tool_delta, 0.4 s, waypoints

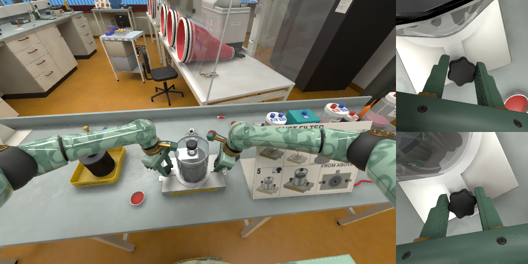R 81 545 333, -29 96 5, 18 0 98, 35. L -126 544 311, 27 96 -13, -41 -1 -91, 34. Base. Camera 618, 0 72 70, 100 0 0

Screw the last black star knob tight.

R499500500478500570511 L499499500500500501490 B500500500
